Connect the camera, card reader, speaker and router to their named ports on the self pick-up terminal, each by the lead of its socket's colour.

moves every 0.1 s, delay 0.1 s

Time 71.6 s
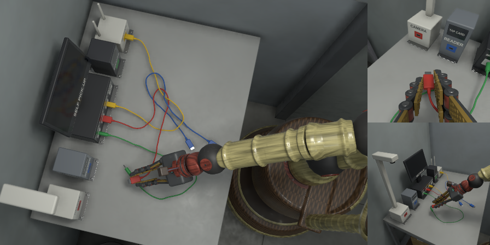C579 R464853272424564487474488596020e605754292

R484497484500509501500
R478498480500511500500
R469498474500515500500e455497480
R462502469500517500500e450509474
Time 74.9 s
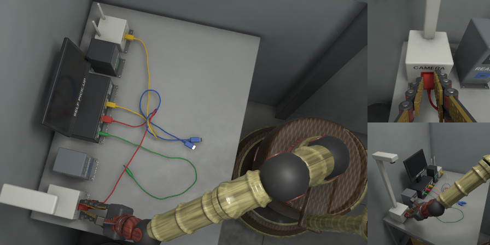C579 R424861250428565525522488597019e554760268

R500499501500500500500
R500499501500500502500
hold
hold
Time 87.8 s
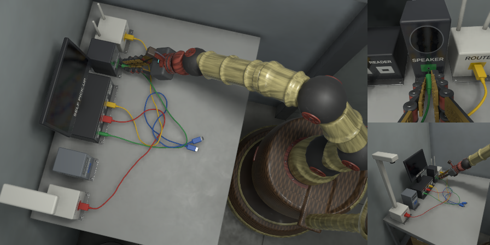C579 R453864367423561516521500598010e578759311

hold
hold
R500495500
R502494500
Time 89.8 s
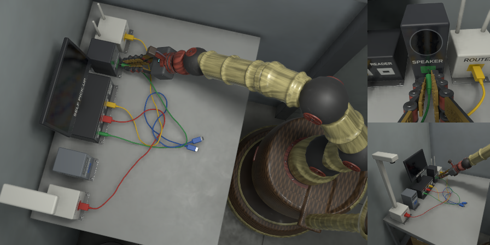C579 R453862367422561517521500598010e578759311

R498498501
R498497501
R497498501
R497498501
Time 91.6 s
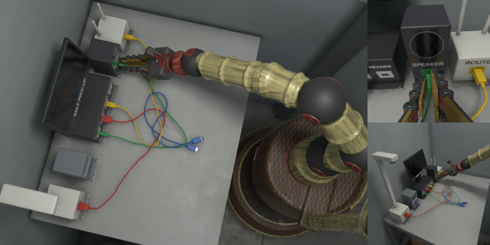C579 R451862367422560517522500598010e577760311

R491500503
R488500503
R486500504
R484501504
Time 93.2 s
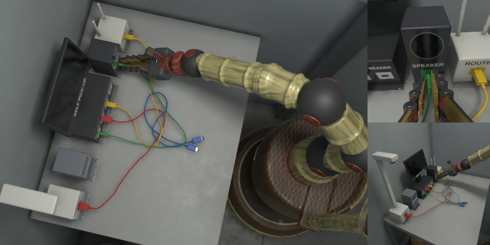C579 R451862367421559518522500598010e578761311

hold
R502499500500500499510
R502499500500500499508
hold
hold
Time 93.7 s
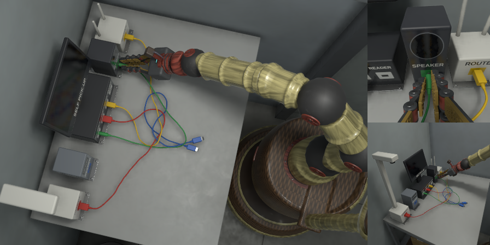C579 R451862367421559518522500598010e578760311

hold
hold
R503499499500500501500
R507502498500500502500
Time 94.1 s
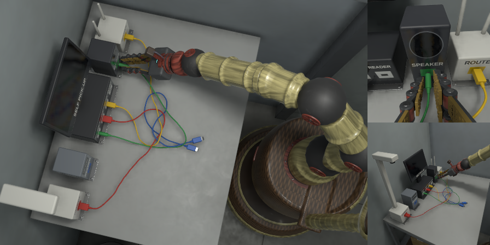C579 R451862367422559518522500597018e578760311

R510503498501500503500
R510503498501499503500
R508502498501499503500
hold
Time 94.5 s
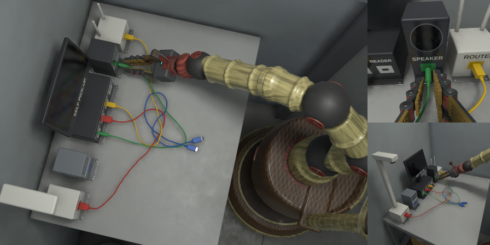C579 R454864367419556518522500598018e581763309

hold
hold
R501499500500500500490
R501498500
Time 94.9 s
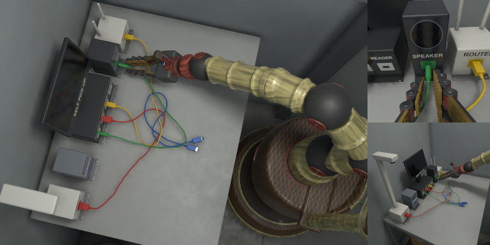C579 R455865366419555518521500598018e582764309

hold
hold
hold
hold
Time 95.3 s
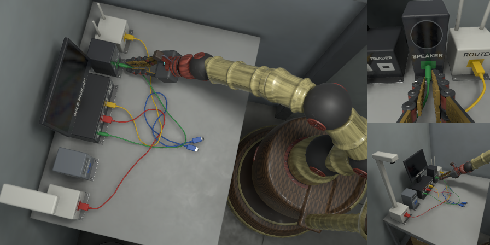C579 R455865366419555518521500598009e582764309

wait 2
R500498500
R498498500
R495498501499500500500
R493498502
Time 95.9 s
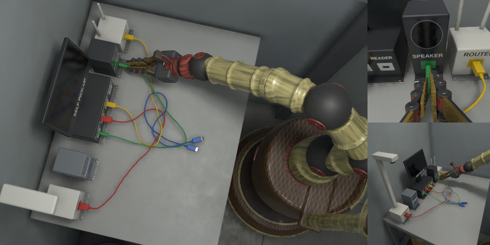C579 R455865366419555518521500598005e582764309

R492498502
R492499502
R491498502
R491498502
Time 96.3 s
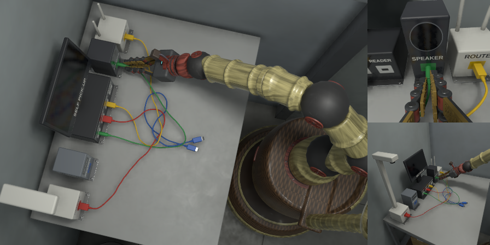C579 R453865367419556518521500598006e580764310

R489499502
R486499503
R484499504
R482499504
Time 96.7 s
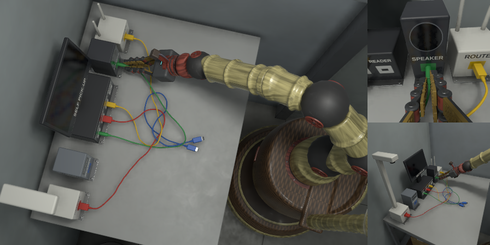C579 R453864367419556518522500598006e579764310

R497501501500500500500
R498500501
hold
hold
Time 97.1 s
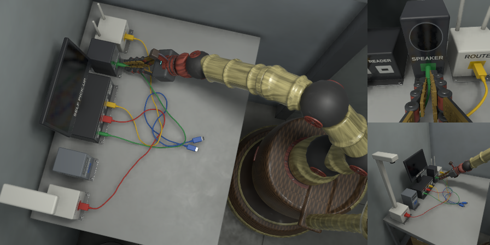C579 R453865367420557518522500598006e580763310

hold
hold
R498499500501500502500
R500498500
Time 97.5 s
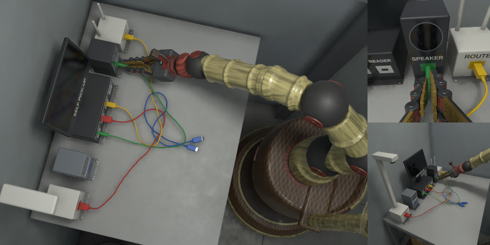C579 R453865367419557518522500598006e580763310

hold
hold
hold
R502498500
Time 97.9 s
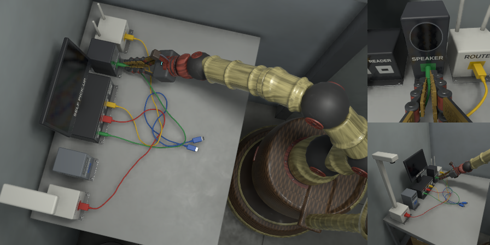C579 R453865367419555518522500598006e581765309

hold
hold
hold
R501498500500500500528
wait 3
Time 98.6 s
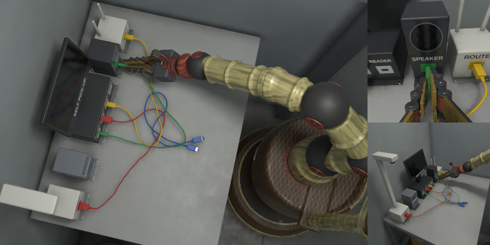C579 R453864367419555518522500598006e581764309

hold
hold
hold
hold
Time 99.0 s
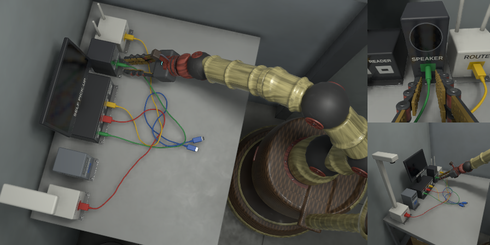C579 R453864367419555518522500598030e581764309

hold
hold
R502496499500499500500
R505489498500495500500
R508482498500491499500
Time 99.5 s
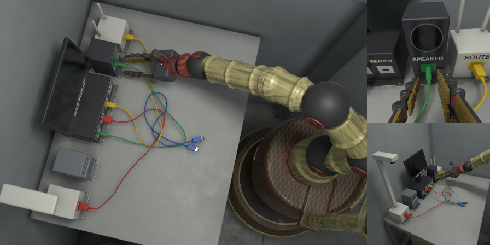C579 R454864367418555517520500598034e581764309

R511478496500488499500
R513480494500485498500
R514482492501482498500
R513485492501480497500
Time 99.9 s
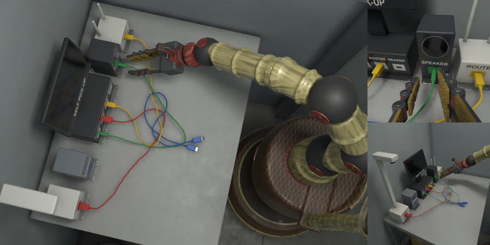C579 R459856365418557502501499600034e583757311

R513488491501480497500
R512491491501481498500
R512492491501481498500
R512493490501480498500
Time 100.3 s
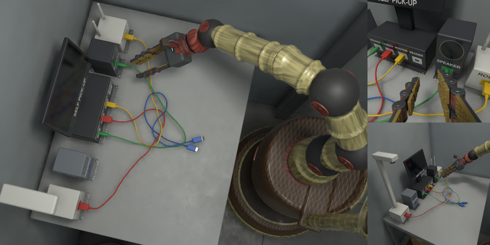C579 R464852361423560481474497596034e584755314

R511494490502480498500
R510496490502480498500
R510496489502481498500
R510497488502481498500
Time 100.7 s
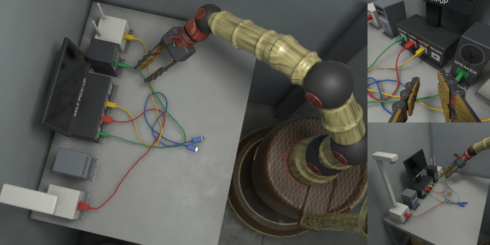C579 R468850357433564462447496585034e581755319

R510498488503481498500
R509498489503480499500
R509498488502480499500
R510499488502481499500
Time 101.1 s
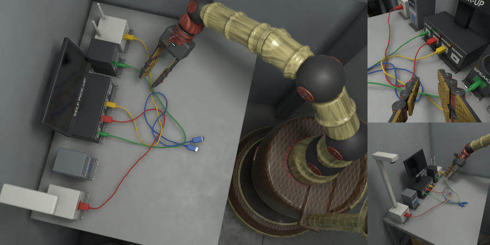C579 R472850353448567448426494567034e577757323

R510499488502481500500
R510499488502481500500
R510499488503481500500
R510499488503481500500
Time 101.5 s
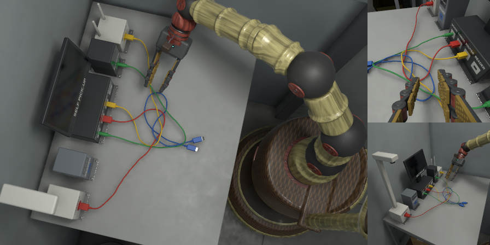C579 R477850348465570438410493543034e572759326

R510498488502481500500
R510499488502481500500
R510499488502481500500
R510499487501481501500
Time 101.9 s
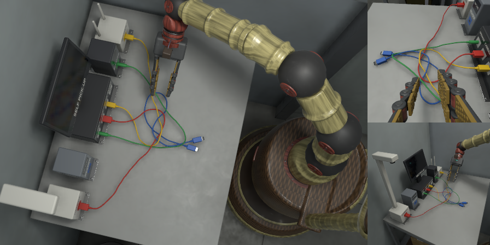C579 R481850343485573433401491513034e567761327

R510499487501481501500
R510499488501481501500
R510499488501481501500
R511500488501481501500
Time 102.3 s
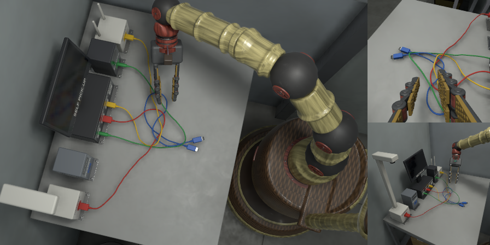C579 R485851338503574433402490484034e562763326

R510499488501481501500
R510499488500481501500
R510499487500481501500
R511500488500481501500
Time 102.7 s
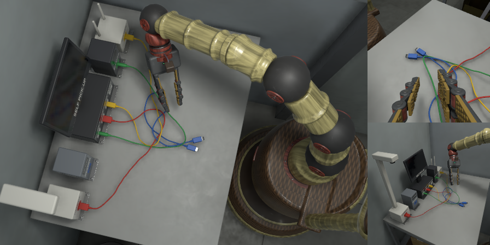C579 R489851333518575436409489461034e559764324

R511499488500481501500
R511499488500481501500
R510499488500481501500
R510499488499480500500
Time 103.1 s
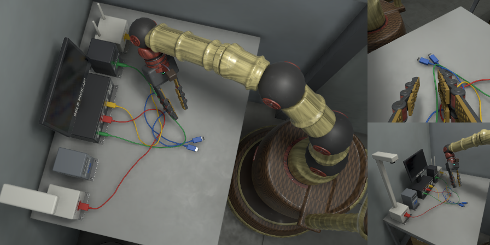C579 R493851328534575444424488437034e556764321

R510499488499481500500
R510500488499481500500
R511500488499481500500
R511500488499481500500
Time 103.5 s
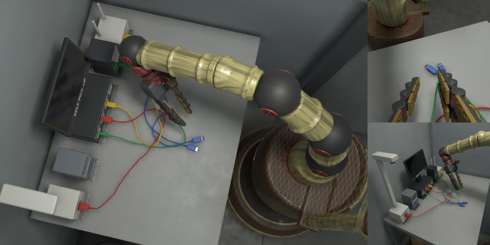C579 R497852323549575455445487418034e554764316

R511500489499481500500
R511501489499481500500
R511503489499481500500
R510504488499481500500
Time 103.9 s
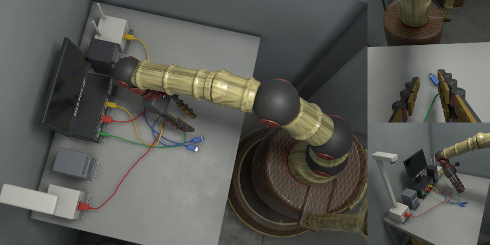C579 R502853318561574472474486405034e553763309

R510505489499481500500
R511506489499481500500
R511508490499481500500
R510511490499482500500
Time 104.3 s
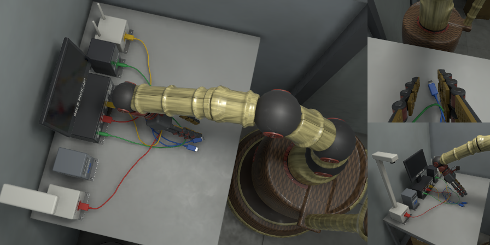C579 R506857313567574490502484401034e553763302

R508513492499485500500
R506515494499488500500
R504515497499491500500
R503513499500494501500
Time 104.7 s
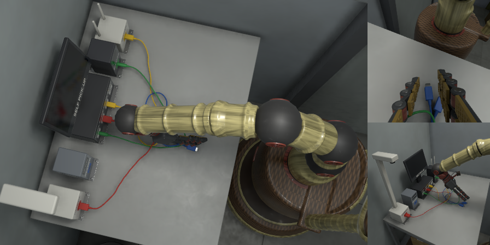C579 R508862310568573501519483403034e553763299

hold
R502501500
hold
hold
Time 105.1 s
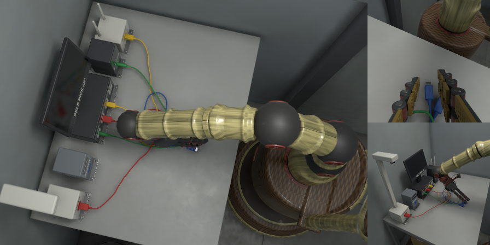C579 R508865310568574504523484404034e553764298

hold
R501498500
R500498501
hold
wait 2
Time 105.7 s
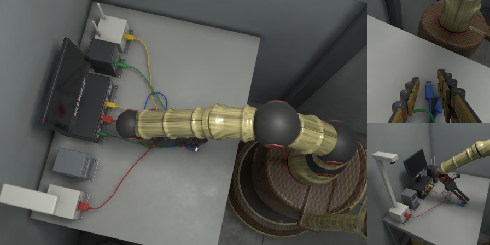C579 R508865310567574503523484404034e553764298

R502499500500500500491
R502501500500499500500
R503503500
R503504500499499500500
R503504500499499500500
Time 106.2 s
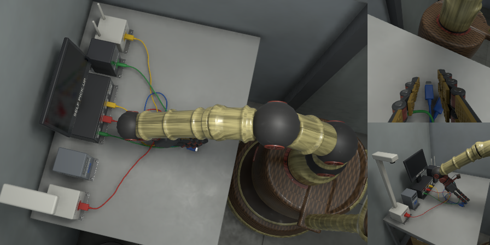C579 R508867309568574504524484404034e552764298

R502503500500499500500
R502503499
R502504499500499500500
R502504500
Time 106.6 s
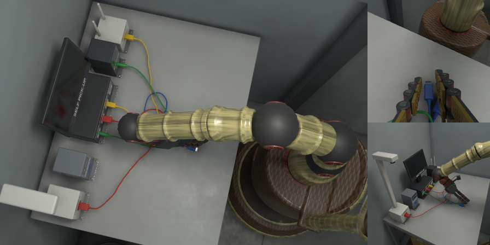C579 R509869309568573505525483405025e552764297

R502504500
R502503500
R502503500
R502502501
